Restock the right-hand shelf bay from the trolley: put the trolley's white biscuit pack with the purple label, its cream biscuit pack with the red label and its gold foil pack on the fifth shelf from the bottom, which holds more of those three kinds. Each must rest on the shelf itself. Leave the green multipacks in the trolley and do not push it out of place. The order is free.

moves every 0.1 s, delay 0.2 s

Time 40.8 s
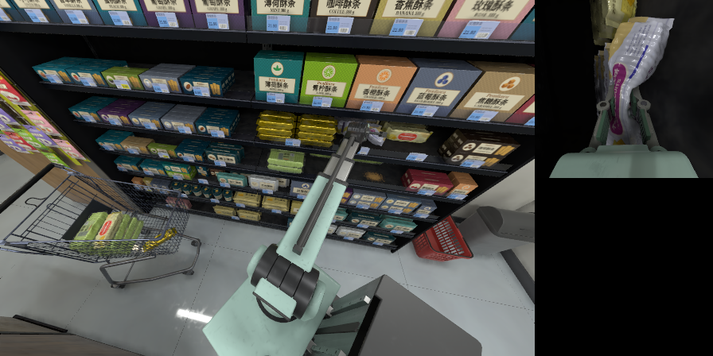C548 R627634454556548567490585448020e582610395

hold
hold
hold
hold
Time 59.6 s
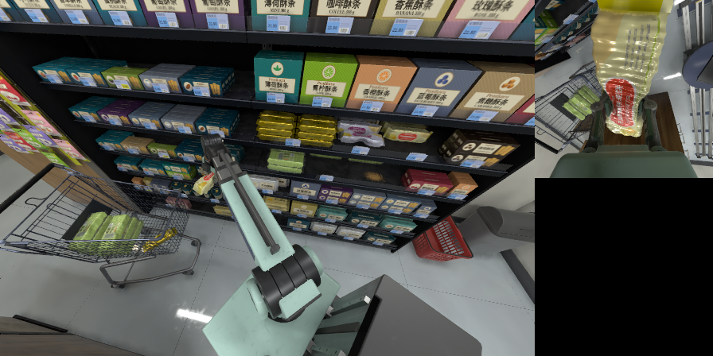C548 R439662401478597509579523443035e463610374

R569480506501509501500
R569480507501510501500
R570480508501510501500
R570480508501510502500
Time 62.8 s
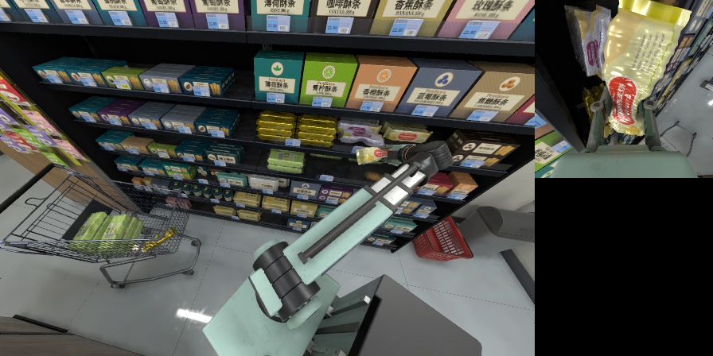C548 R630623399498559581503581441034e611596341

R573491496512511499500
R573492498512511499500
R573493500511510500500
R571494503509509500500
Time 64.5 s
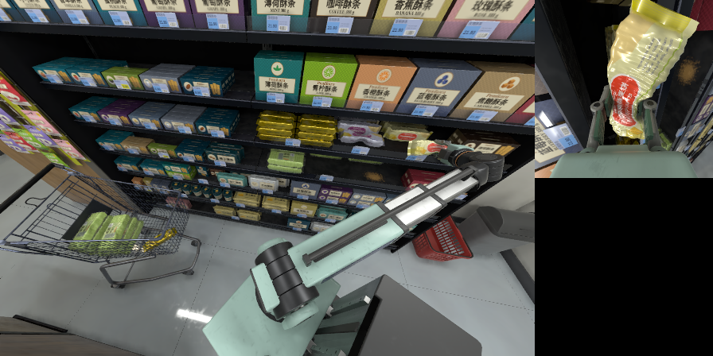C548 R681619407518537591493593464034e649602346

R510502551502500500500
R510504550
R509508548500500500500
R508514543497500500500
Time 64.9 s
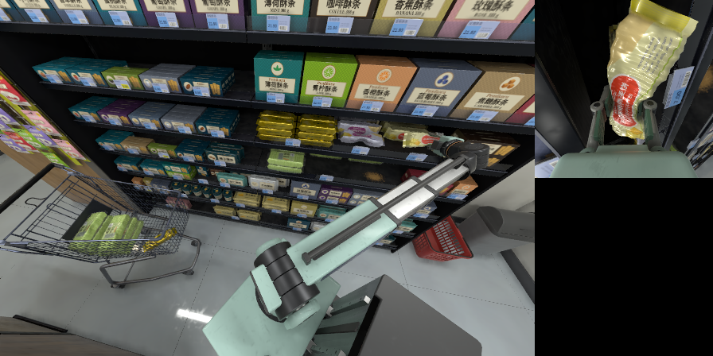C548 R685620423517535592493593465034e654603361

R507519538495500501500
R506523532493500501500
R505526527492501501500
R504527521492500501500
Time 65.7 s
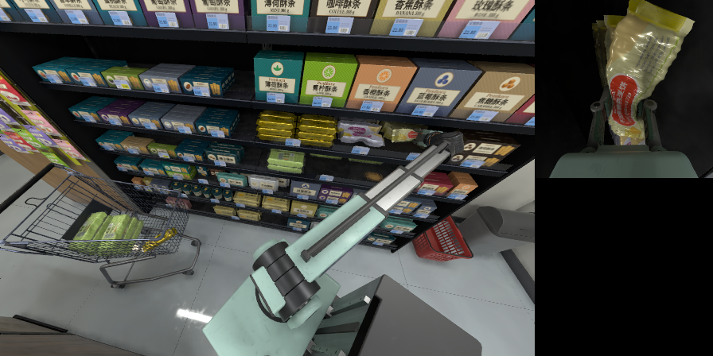C548 R689634445516548586491588453034e659610382

R500510502497500501500
hold
hold
hold
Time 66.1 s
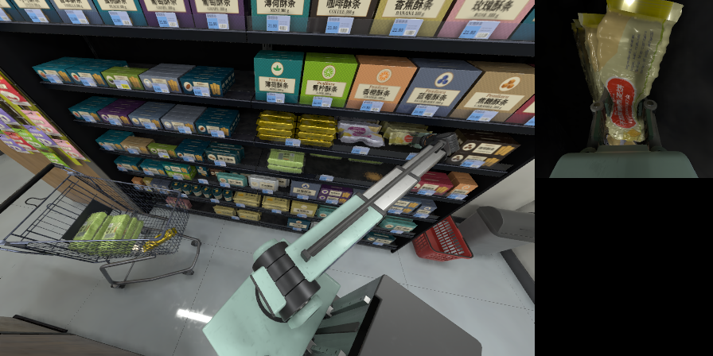C548 R689640446516553584490585448034e659612384

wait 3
R501498501500500500532
R501496501
R500494501
R500492501
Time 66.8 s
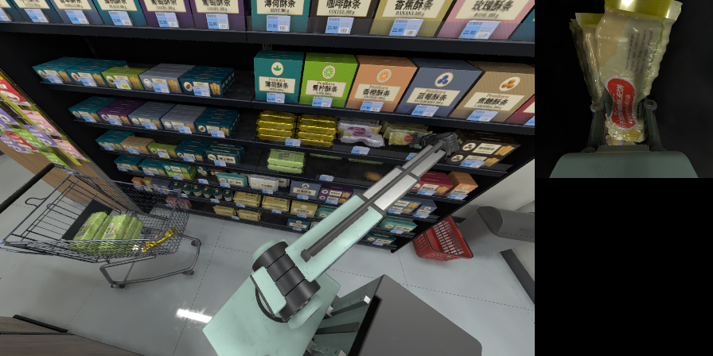C548 R689640446516553583490585448035e660611384

R500492500
R500491497
R498485490504500499500
R496477480507500498500
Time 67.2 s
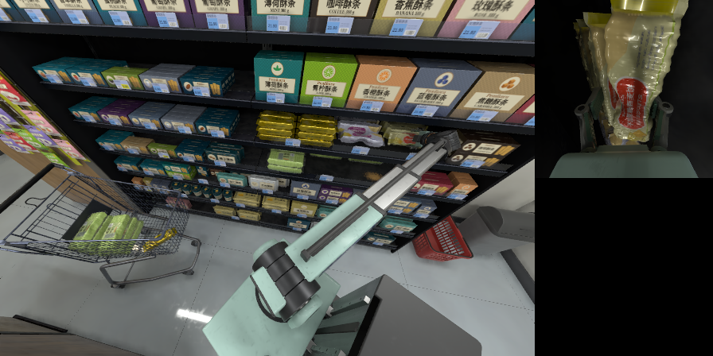C548 R689637446516553583490585448066e660609384

R493473465508500498500
R490473451507500499500
R488476441506500499500
R487479436
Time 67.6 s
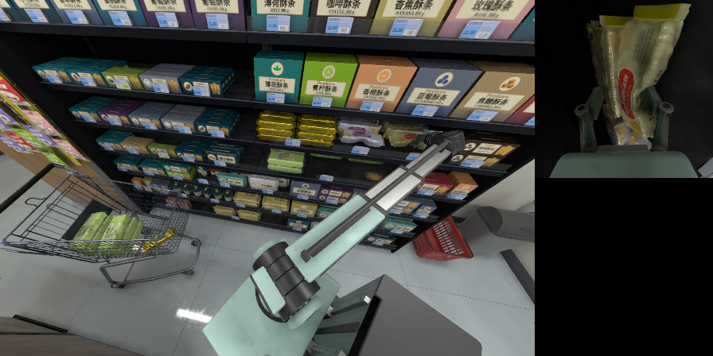C548 R687630439517547587491588454066e657605373

R487481434503500499500
R487482435503500500500
R489485444
R491487455502500500500
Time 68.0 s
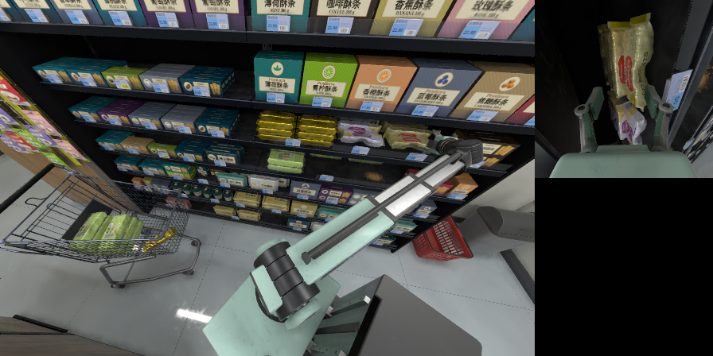C548 R683623417517543589492590458066e651602353

R495492473
R498497487
hold
hold
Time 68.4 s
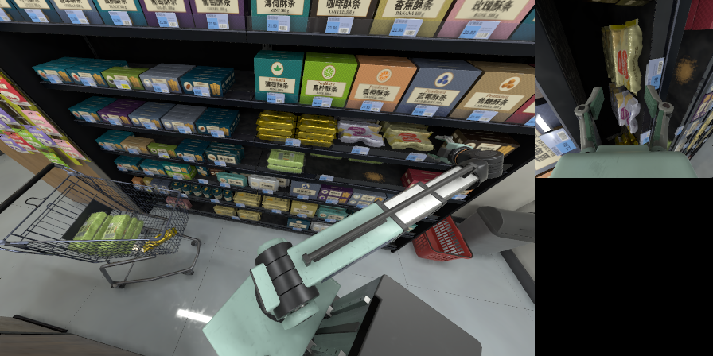C548 R681619403517541590492591460066e648600342

R500500500
hold
R493500497500500500514
R481500492499499499500
R463501489497499499500
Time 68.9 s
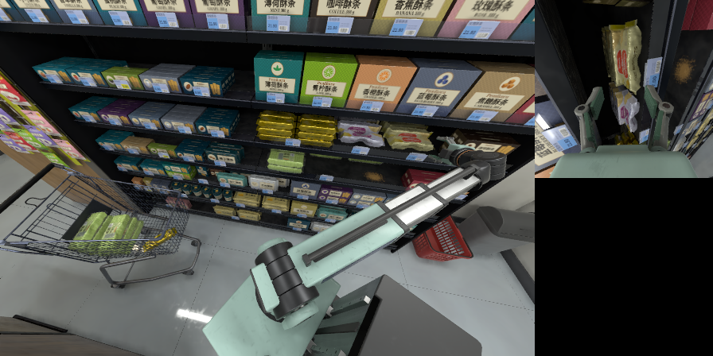C548 R680619403517541590492591460066e648600341

R447502489494498499500
R435503492492497499500
R430504495490496499500
R428507498488495499500
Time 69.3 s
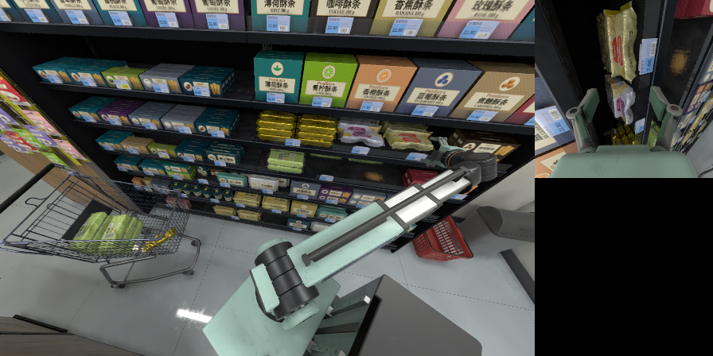C548 R665619399516545588494589455080e634598339

R428508501487495499500
R428509502486495499500
R429510502486495499500
R428511502485495499500
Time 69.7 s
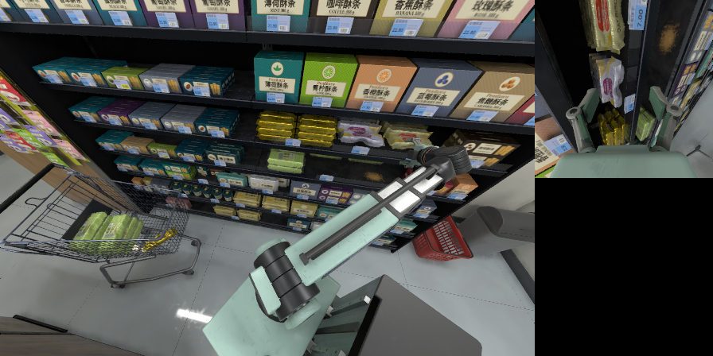C548 R641622399512557581498582443080e613595340

R428512502485495499500
R428512503485495499500
R429512504485494499500
R429512505485494499500
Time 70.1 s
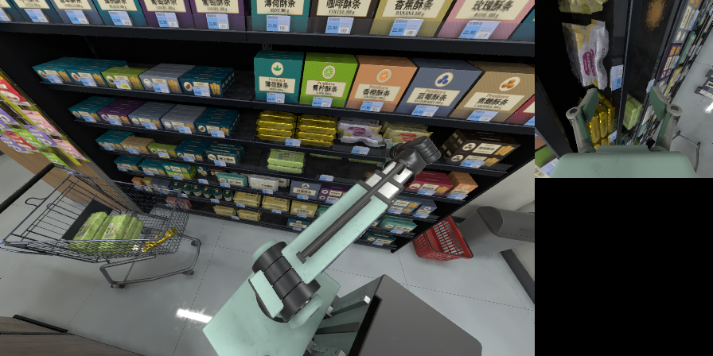C548 R617626400509570571503571429080e593593344

R429511506485494500500
R429511507485495500500
R429511508485495500500
R429511509486494500500
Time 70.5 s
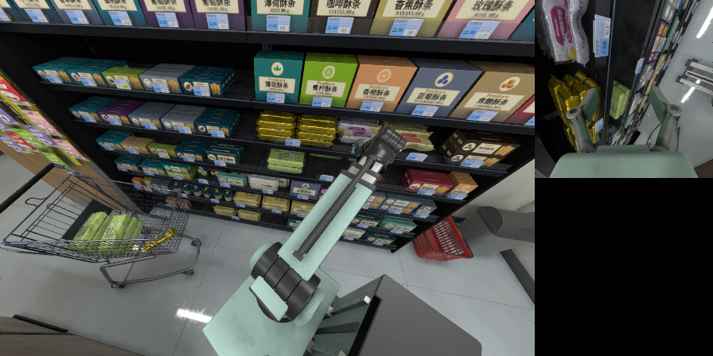C548 R593630401506581558508557418080e574592351

R429511509486494500500
R429510508487494500500
R429509507487495500500
R429509506488495501500
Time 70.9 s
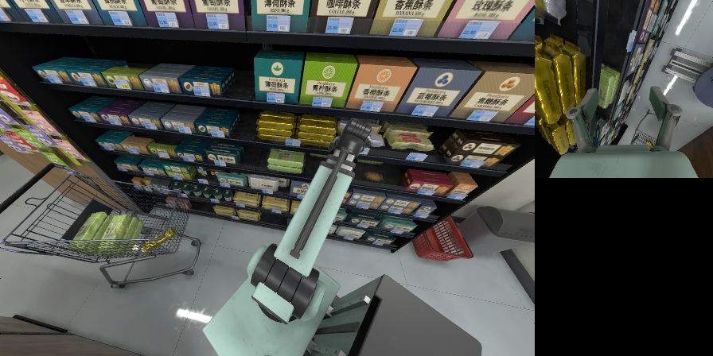C548 R569633404503590544514543411080e555591359

R429509505489495500500
R429510504489495500500
R428510502490495500500
R428510500491495500500
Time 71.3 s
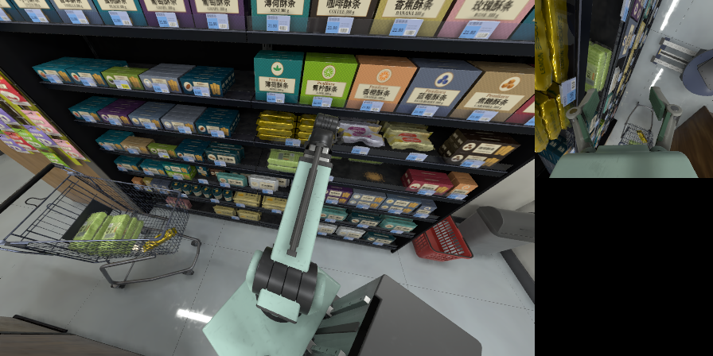C548 R545636406502595531519531407080e537591366

R429510497491495499500
R429510495492495499500
R429510494492495499500
R429511492492495499500
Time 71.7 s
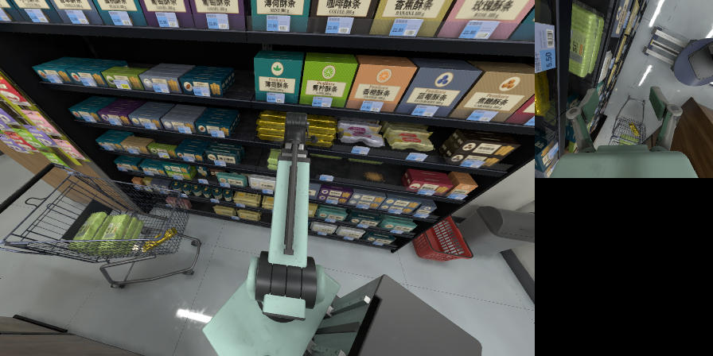C548 R521640405502598521525520405080e518593370

R429511491493496499500
R429512490493496498500
R430513490494495498500
R430514490494495498500
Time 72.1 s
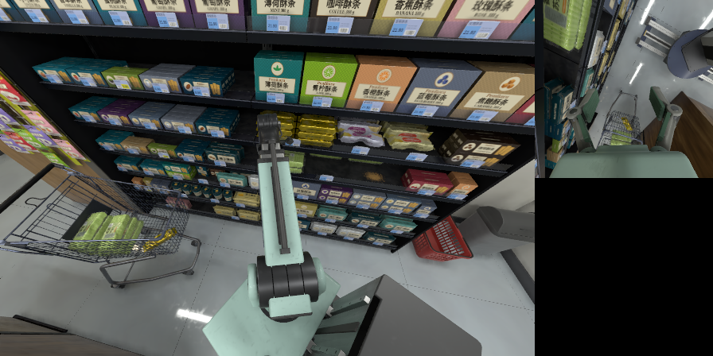C548 R497644403504599513530512405080e498595371

R430514490495495498500
R430515490495495498500
R430515490495495498500
R431517490496495499500
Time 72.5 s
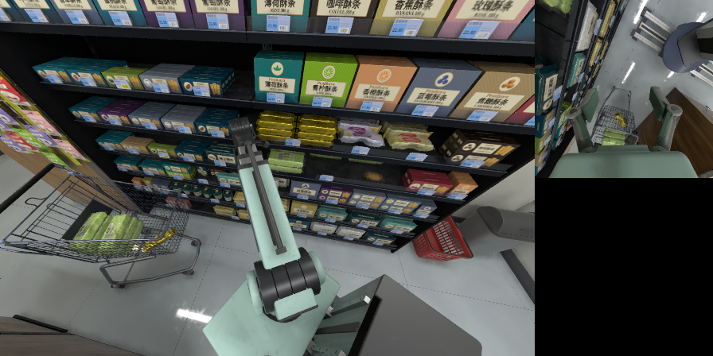C548 R473648399507599507535504407080e478598372

R431518491496495499500
R431519492496495499500
R431520493496495498500
R431522493497495498500
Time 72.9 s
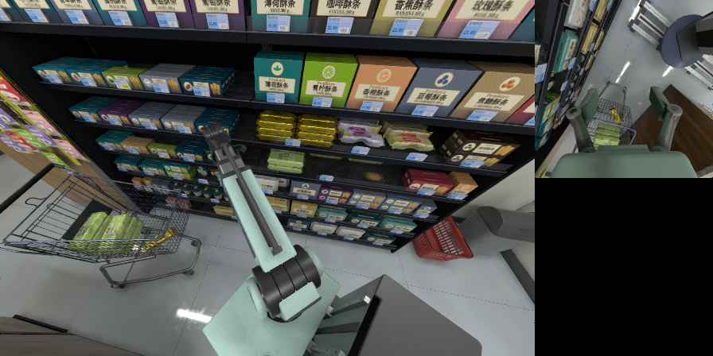C548 R450654396509600503541499409080e457603373

R432524493497496498500
R433525493497496499500
R433527494497496499500
R434528494497496499500
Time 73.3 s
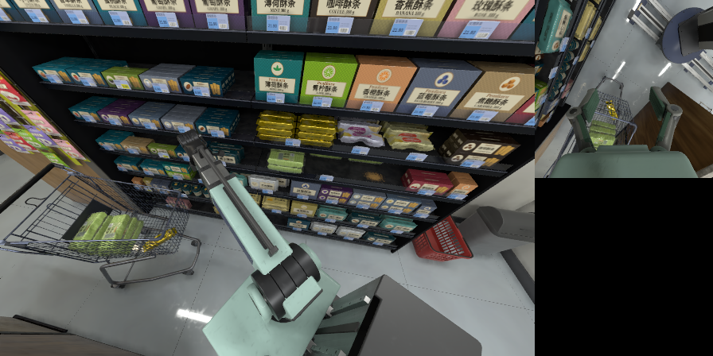C548 R427662393512599500545494411080e436609374

R434530493498496499500
R436532492498496499500
R437533491498496499500
R438536491497496499500
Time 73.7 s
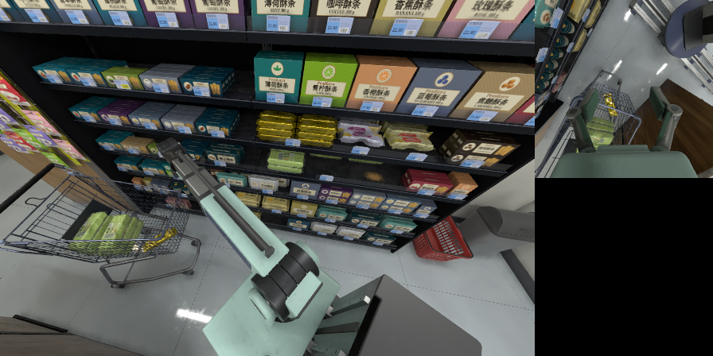C548 R405672391514599498549491413080e415617375

R439537491497496499500
R441539490
R442541488498497500500
R444543487498497500500
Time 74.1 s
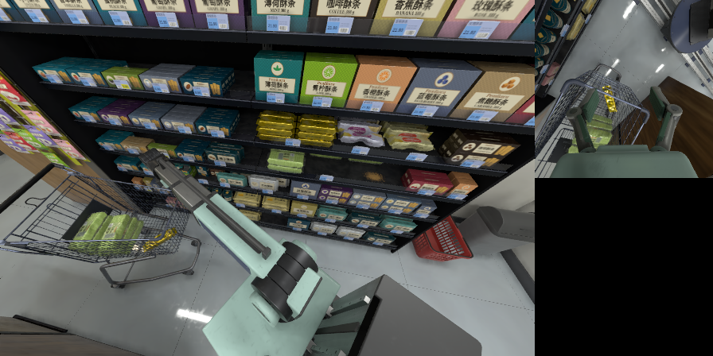C548 R384684388516599496553488416080e395628375

R446546487498497499500
R448548486498497499500
R450549486498497499500
R452551485
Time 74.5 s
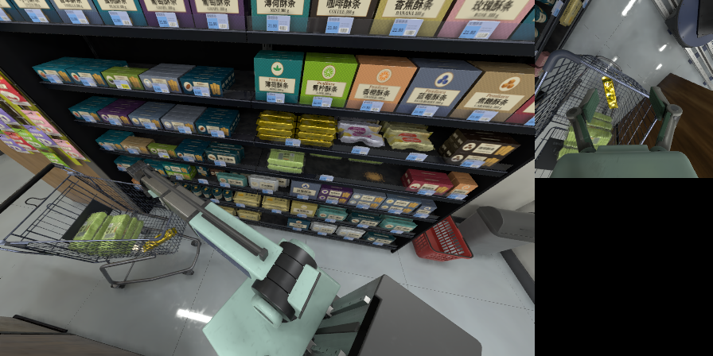C548 R366699383518598494555485418080e376641373

R455553485499497500500
R458556485499498500500
R461559485498498500500
R465561486498498500500
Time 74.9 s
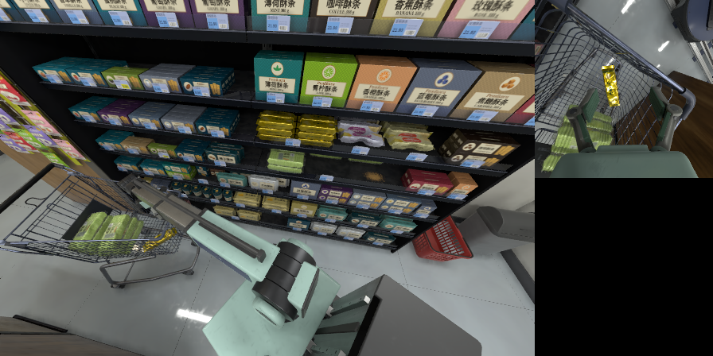C548 R350717378519598493558483420080e361657370

R469563487
R474565487499498500500
R480566489
R486561491
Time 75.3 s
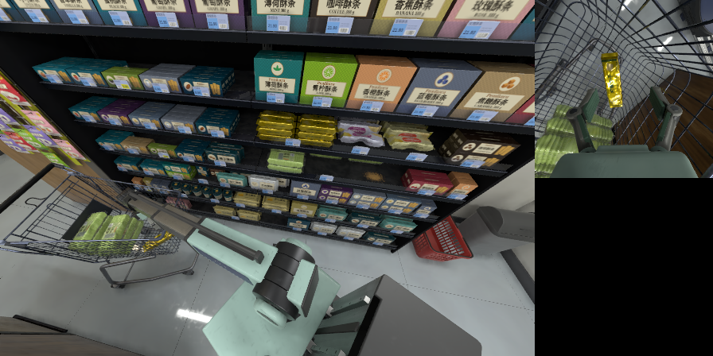C548 R339738374519598492559481422080e350676367

R493551494500500500500
R497535497
R499519499500500500500
hold
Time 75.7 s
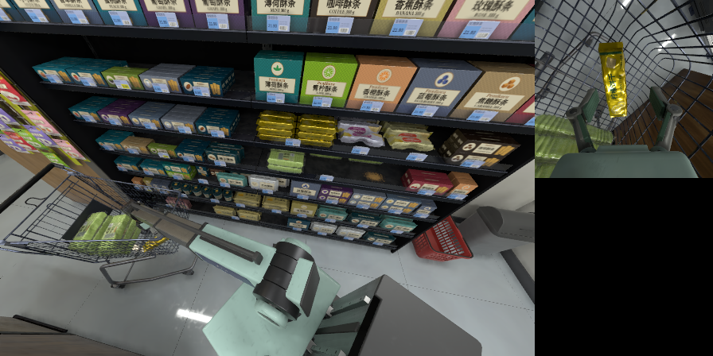C548 R336756371520598492560481422080e346692365

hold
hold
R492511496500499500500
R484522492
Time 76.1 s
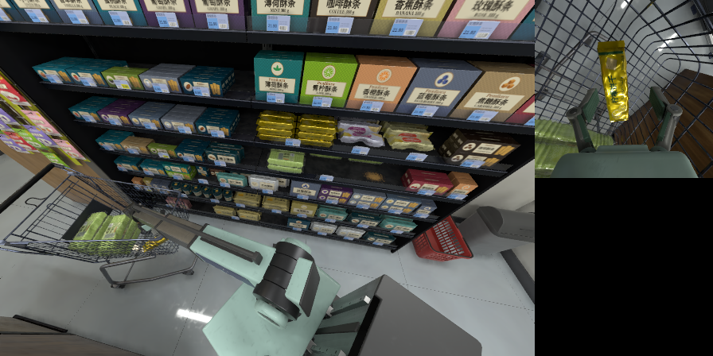C548 R336758371520598491560481422080e345694365

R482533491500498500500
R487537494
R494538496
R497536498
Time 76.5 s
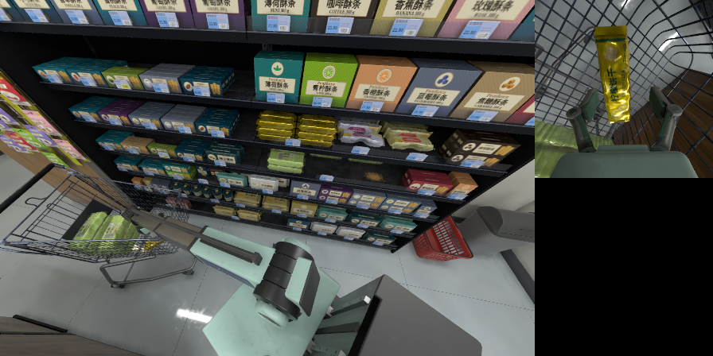C548 R331767369520598492561481423080e340702363

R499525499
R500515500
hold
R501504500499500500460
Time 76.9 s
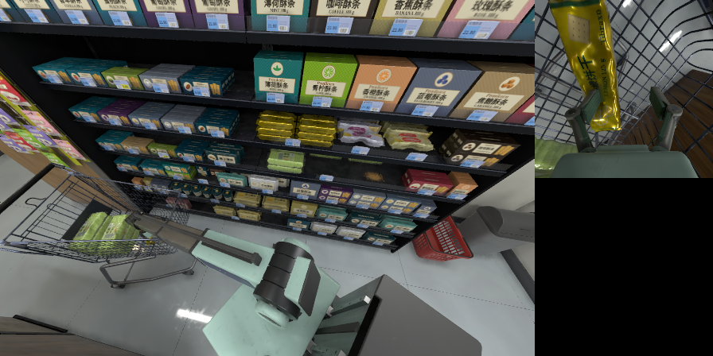C548 R330776368520598492561482423080e339710363

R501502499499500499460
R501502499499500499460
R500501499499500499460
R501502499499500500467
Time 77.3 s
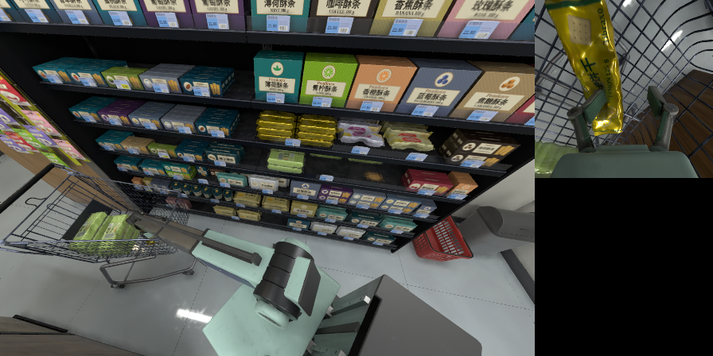C548 R330776369520598492561482423053e339711363

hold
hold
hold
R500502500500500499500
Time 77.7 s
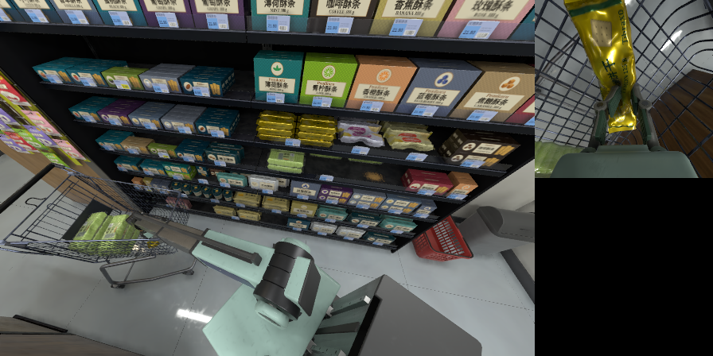C548 R330776368519598492561481423023e339711363

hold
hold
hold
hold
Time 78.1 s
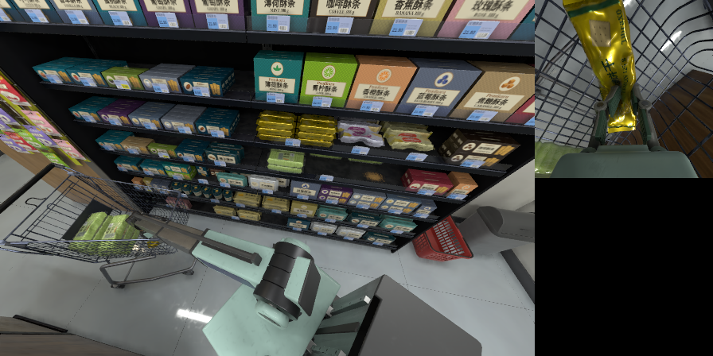C548 R330776369520598492561481423023e339711363

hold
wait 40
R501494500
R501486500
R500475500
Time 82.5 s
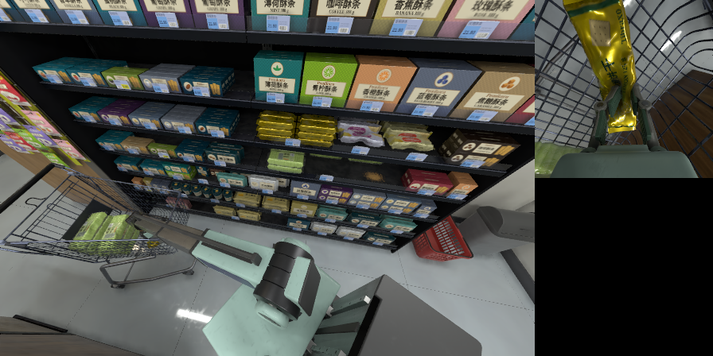C548 R330776368520598492561481423023e339710363

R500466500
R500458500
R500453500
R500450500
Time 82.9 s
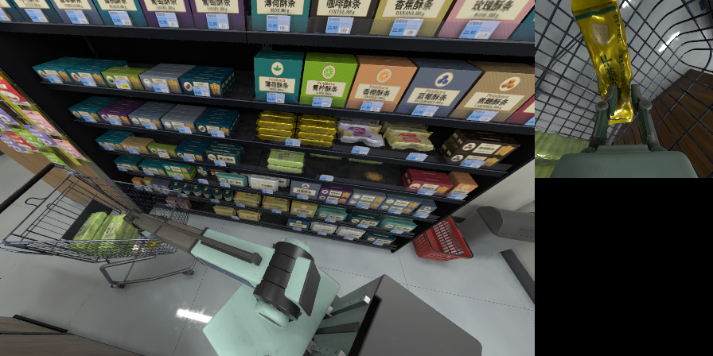C548 R330768368520598492561481423024e340701363

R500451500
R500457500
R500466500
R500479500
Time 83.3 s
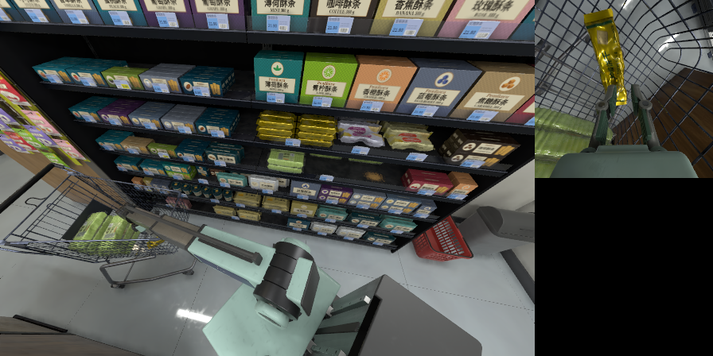C548 R330752368520598492561481423024e340687363

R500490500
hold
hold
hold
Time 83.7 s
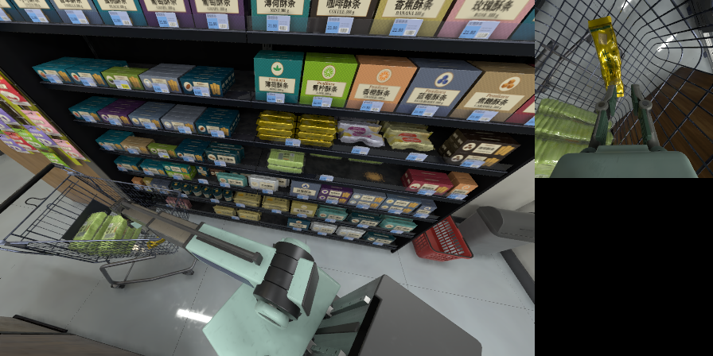C548 R330744368520598492561481423024e340682363

R504508505500498500540
R507516510501497499540
R511525516502495498540
R512528519502494498540
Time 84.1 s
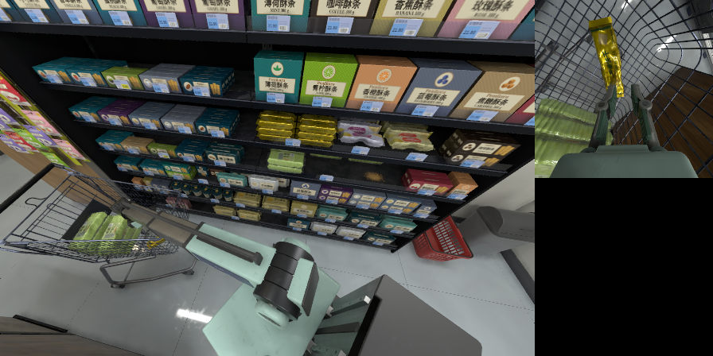C548 R331746370521598492562481424028e341684364

R513529519502494498531
R512525517502494498500
R508517512
hold
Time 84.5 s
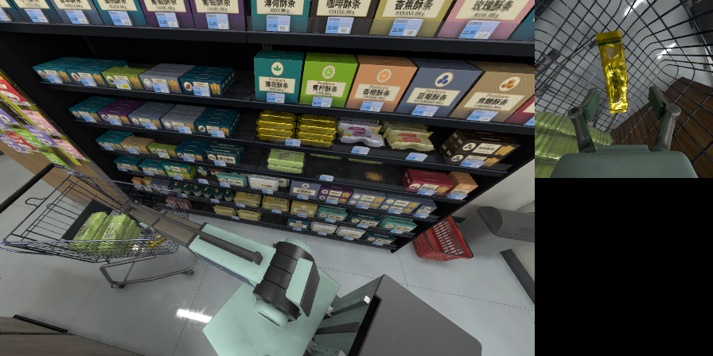C548 R335756376523597496567481428080e343692367

R501503502
hold
hold
hold
hold
